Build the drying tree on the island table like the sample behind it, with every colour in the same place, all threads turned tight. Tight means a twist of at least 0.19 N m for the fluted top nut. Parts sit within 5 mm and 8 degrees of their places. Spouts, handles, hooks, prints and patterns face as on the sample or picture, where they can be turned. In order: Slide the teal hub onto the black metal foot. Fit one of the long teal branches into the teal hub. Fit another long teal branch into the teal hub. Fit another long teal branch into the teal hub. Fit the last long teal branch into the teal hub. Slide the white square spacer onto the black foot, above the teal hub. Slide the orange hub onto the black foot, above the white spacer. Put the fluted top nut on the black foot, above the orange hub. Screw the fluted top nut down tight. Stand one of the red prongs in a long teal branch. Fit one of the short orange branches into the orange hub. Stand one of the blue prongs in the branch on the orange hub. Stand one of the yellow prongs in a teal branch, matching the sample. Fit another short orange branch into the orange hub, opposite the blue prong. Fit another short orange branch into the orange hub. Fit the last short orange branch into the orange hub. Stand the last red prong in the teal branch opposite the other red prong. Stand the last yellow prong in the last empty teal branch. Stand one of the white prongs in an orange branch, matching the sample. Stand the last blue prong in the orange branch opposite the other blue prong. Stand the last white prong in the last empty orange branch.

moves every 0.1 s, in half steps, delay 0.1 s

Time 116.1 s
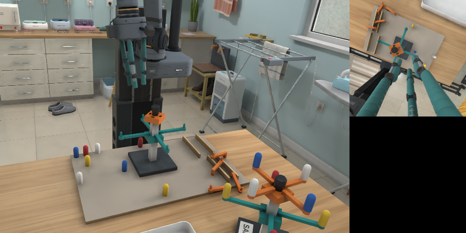C525 R478578477516598488497489401036e484485539

R503500533497510500500e539498529
R506502533497510500500e537498528
R506502533497508500500e537500528
R506502533497508500500e537500528
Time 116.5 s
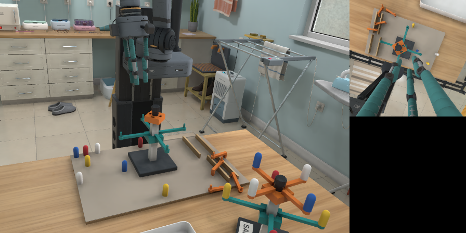C525 R479578484516597484489485402036e493485546

R507502534497508500500e535500528
R506502533499508501500e535500528
R506502533499508501500e533500526
R506502530499508501500e532500525
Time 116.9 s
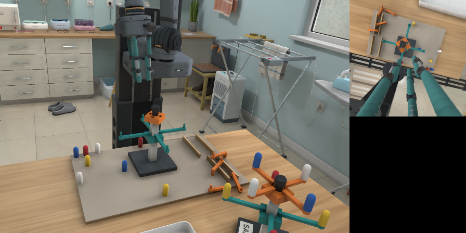C525 R480578490515597480484483403036e499485550

R506502527497506500500e528500523
R506502527499504501500e525500521
R505502526499504501500e523500519
R505502523499506501500e521500516
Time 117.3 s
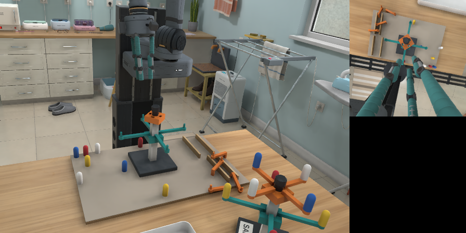C525 R481579497513596477480480404036e505485556

R504502519
R504502516500504500500
R502502514
R501502510500502500500
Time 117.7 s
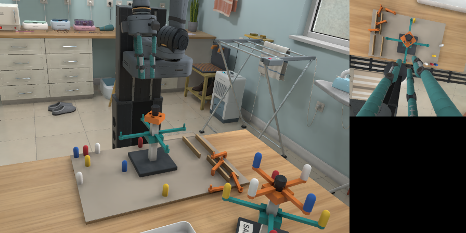C525 R482579501512596475476479405036e510485560

R501500507
hold
hold
hold
